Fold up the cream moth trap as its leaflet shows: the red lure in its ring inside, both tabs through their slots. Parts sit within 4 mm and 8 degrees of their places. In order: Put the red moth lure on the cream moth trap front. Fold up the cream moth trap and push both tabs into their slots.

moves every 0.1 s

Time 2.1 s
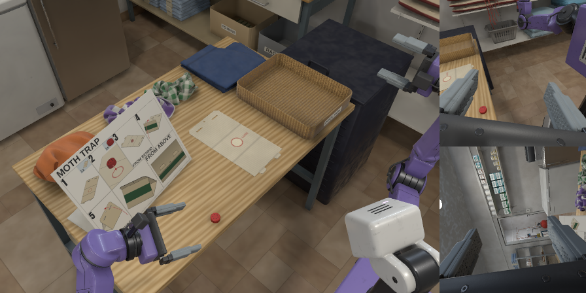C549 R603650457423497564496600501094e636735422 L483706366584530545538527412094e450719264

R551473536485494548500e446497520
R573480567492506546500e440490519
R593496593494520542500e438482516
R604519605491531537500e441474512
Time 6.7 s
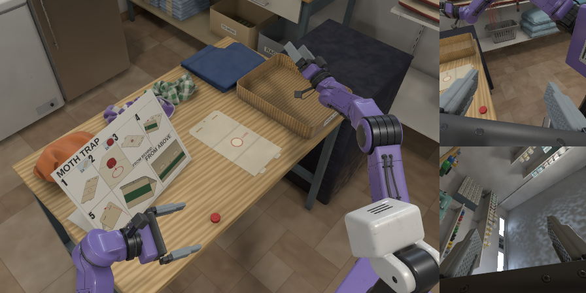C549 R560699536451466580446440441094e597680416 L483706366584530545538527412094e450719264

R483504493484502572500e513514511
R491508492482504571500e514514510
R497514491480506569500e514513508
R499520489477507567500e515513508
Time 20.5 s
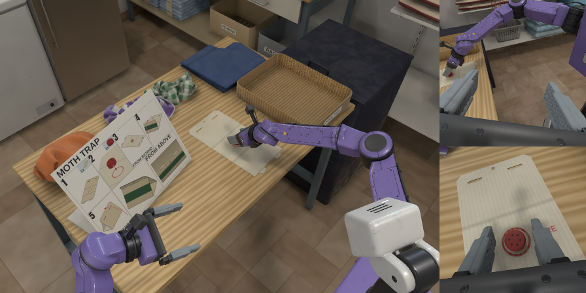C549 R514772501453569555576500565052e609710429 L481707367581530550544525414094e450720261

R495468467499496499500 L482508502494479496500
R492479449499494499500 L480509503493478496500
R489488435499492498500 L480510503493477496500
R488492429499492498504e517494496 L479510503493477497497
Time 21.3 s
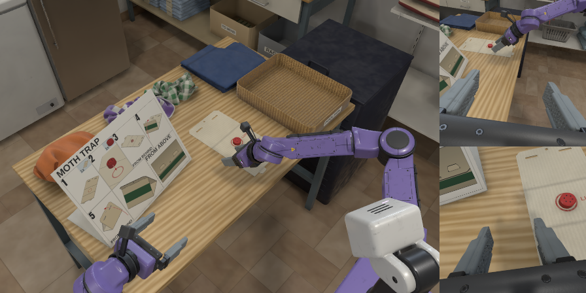C549 R508761463447571546565499576059e619704427 L468713369550534579583508444091e453719246

R488494427499491498500 L479511501493477497500
R488494427498491498503 L479511501493477497500
R488494427498491498500 L479511500493477497500
R488493427498491498500 L478510500493477496497
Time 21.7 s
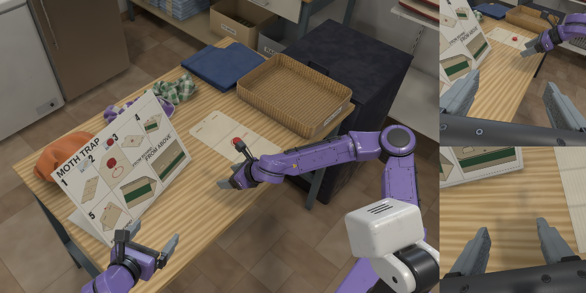C549 R504759439444573540557499582066e616700426 L461717369530540587594501467091e455717241

R488493427499491498500 L478510500493477496500
R489493427499491498504 L478510500493477496497
R489493428499491498500 L479511500493477496500
R489493428498491498500 L479511499493477496500
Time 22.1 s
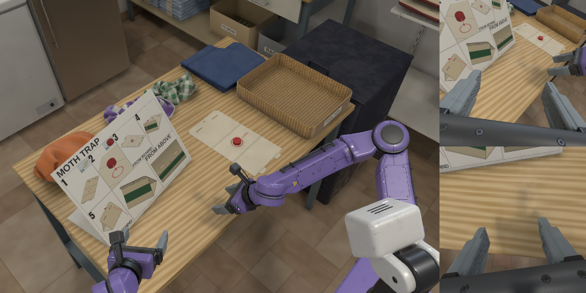C549 R501756415442574533549499587070e609695425 L454720369509546588600495493087e456714239

R489493428498491498500 L479511498493477496500
R489493428498491498505 L478511498493477496500
R489494428498491498500 L479510498493477497500
R489493428499491498500 L479510498493477497497
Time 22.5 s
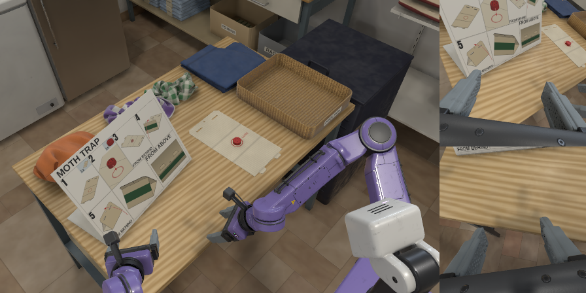C549 R498754394441576527541499591075e596688422 L448724368491552585598491516087e456712240

R489494428499491498500 L479511497493476496497
R489493428499491498504 L479510497493476496500
R489494430498492498500 L479511497493476496500
R490493435498492499500 L479510497493477497500
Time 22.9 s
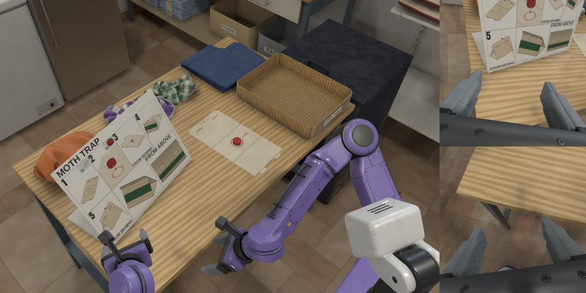C549 R493752367440578520531499595079e581683414 L440728367470560574588489545084e455709244

R492495446498493499500 L480511496493477497500
R495496461 L481511496493477497500
R497498477499497500500 L481511496493477496500
L481511496493477496497e497492525
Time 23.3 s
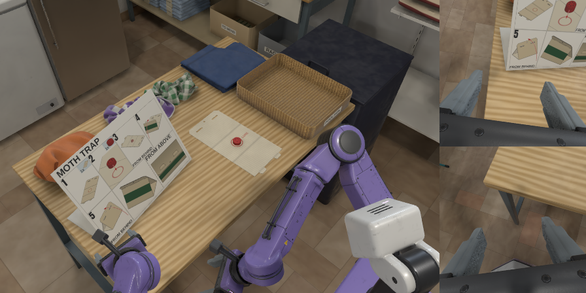C549 R491750352440579515525500597079e572681408 L433732366455567559573490568084e454705251

L481510496493477496497
L481511495492477496500
L482511495492477497500
L482510495493477497500
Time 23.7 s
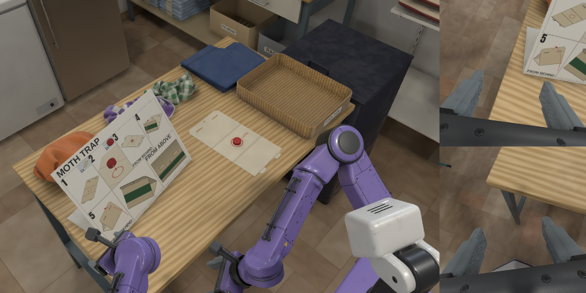C549 R491750351440579515524500597079e571681408 L427735365445573540552493585081e453702259

L484510495493478497500
L484508495494479497500
L488507496495483497500
L491505497496488498500
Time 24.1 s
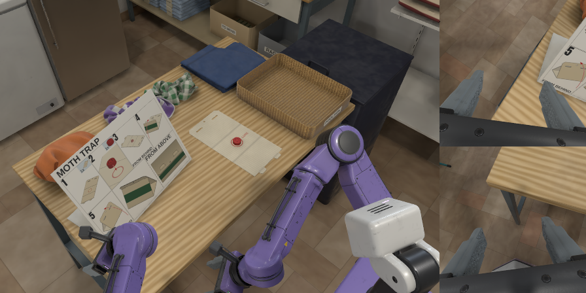C549 R491750351440579515524500597079e571681408 L422738363441578520530498595081e454699268

L495503498497493499500
hold
hold
hold
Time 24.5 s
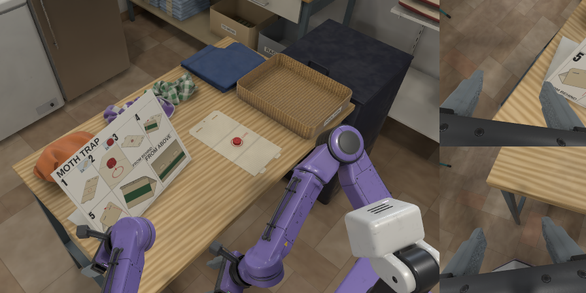C549 R491750351440579515524501597079e571681408 L420739362440579515524500597081e454698270

hold
B501500495
B502500488
B503500477
L501501502 B504500468
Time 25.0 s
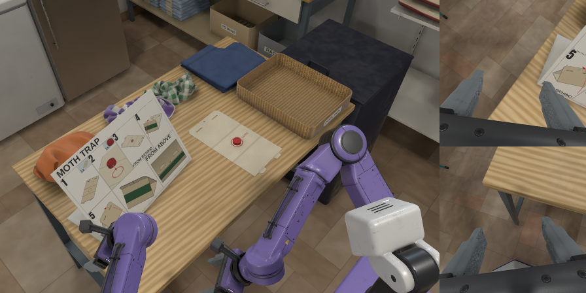C549 R492750354440579517527500596079e574681408 L422739368441579517527500596081e453698275

B505500459
R501499501 L501500502 B507500451
B508500443
B509499436
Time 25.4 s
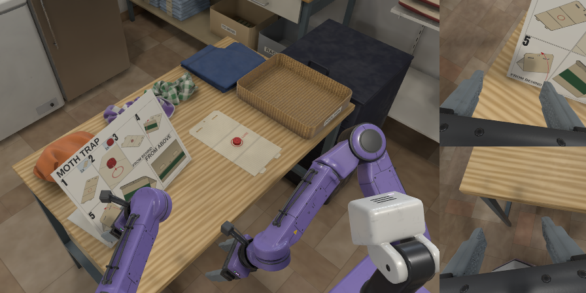C549 R499750367443579524540500592079e587681410 L431739390443579525540500592081e449698294

R501500501 L501500501 B509499430
B510499425
B511499421
L501500501 B512499417
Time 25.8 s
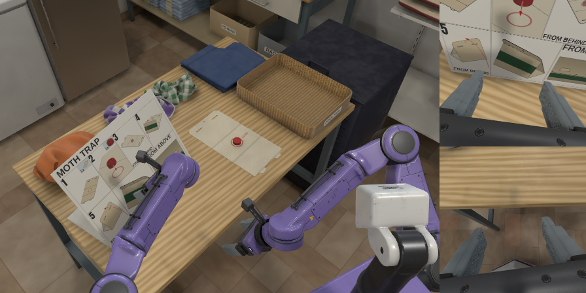C549 R510750383448579534556501583079e607681408 L447739418449579534556500583081e448698324

B512499415
B512499413
R501500500 B512499413
B511499414
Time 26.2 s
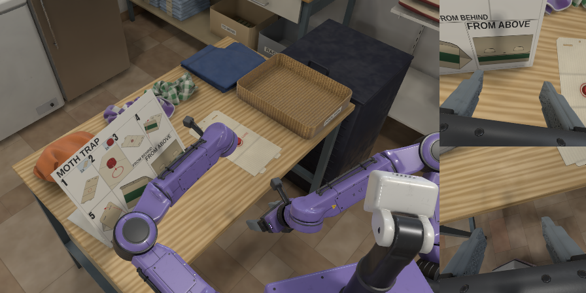C549 R532750403460579547576501564079e630681401 L481739454460579547577500564081e455698359

B511499416
B511499419
B511499423
B510499428
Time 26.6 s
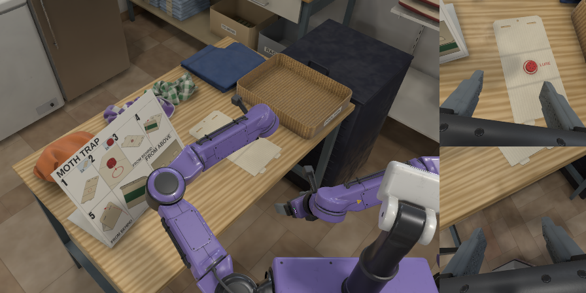C549 R554750414472579555589501545079e649681390 L516739475472579555589500545081e469698389

B509499434
L499499499 B508499441
R499499499 B507499448
B506499456
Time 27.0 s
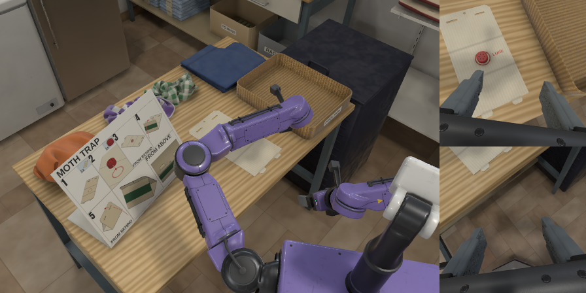C549 R572750419482579559596501529079e661681378 L545739485482579559596501529081e483698410

B505499464
R499500500 L499500499 B503499473
B502499483
R498500500 L497499499 B501500492
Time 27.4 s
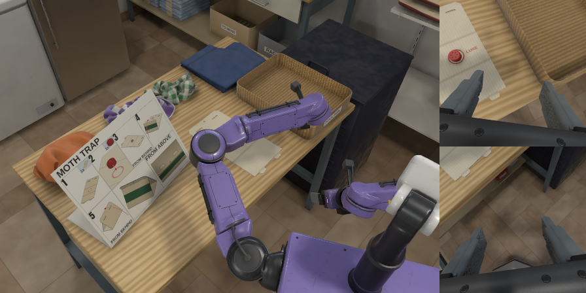C549 R581750420487579560598501521079e666681372 L560739488487579560598501521081e491698418

B506500498
B517500500
B531500501
R502502504499500500500 B543500503
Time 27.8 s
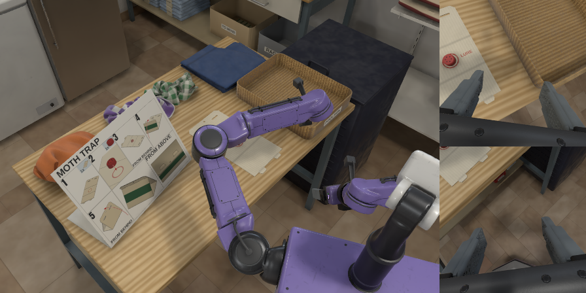C549 R582750425488578561598500520079e668681378 L562738494488578561598500519081e494698425

B553500504
B560500503
R500500500 B565500503
B567500502
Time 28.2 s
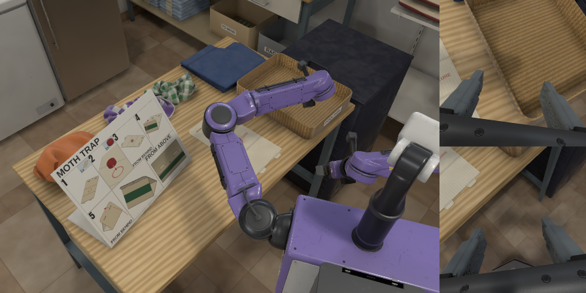C549 R589750448487579560598500520079e674681401 L568739517487579560598500520081e500698447

B567500502
B563500501
B556500501
B546500501
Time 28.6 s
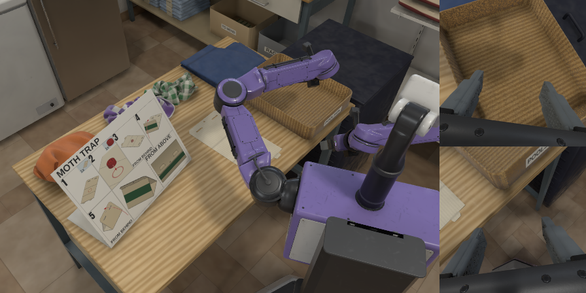C549 R596751474487579560598500520079e682681426 L575739543487579560598501520081e507698472

B534500501
B520500501
B508500502
L499498497 B503500507
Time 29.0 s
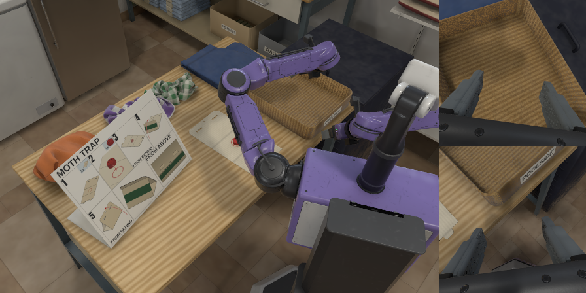C549 R598751483487579560598501521079e684681436 L577739552487579560598501521081e509698481

B504500518
B508500532
R499501502 L499502502 B511501546
B513501558
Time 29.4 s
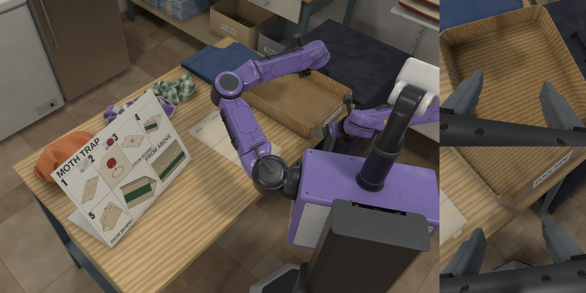C549 R593750485483579559596500527079e680681446 L567739552483579559596500527081e502698476

R498500500 L497500500500499499500 B515501567
B517501574
R499500500 B518502579
R499500501500499500500 L499501500 B519502582
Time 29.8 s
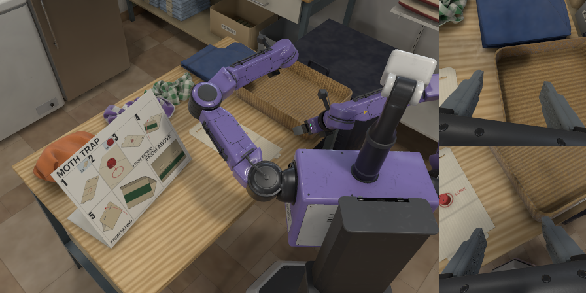C549 R571750490470579554588500548079e666681470 L531739550470579554588500548081e486698463

R499500500 B519502581
B518502578
B517502573
B515501565
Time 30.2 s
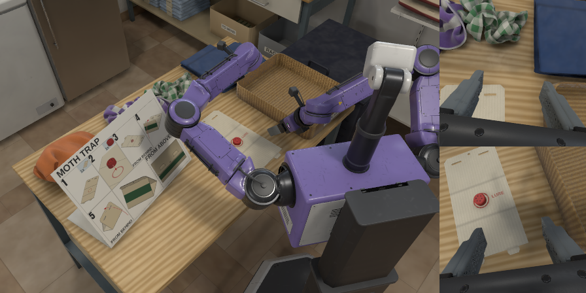C549 R551750491460579547576500565079e646681492 L500739542460579547576500565081e472698445

L501499501 B513501555
B510501545
B508501533
R501500500 L502499500 B505501519
